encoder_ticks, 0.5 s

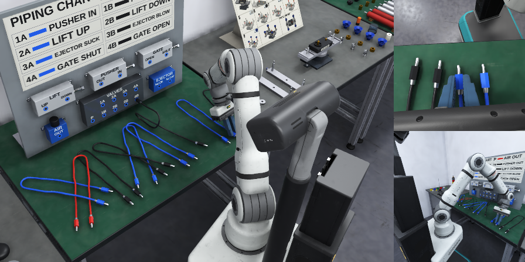R joints 45 31 107 -17 69 158, 317 -339 20, -49 11 -86, 22 98 0, 11. Torso joints 350. Base. Camera -219 809 1222, 37 -62 -69, -83 -55 4
2556,2402,3264,1857,2833,3844,11,350,0,0,2048

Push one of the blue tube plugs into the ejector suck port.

2472,2327,3246,1773,2864,3663,0,350,0,0,2048
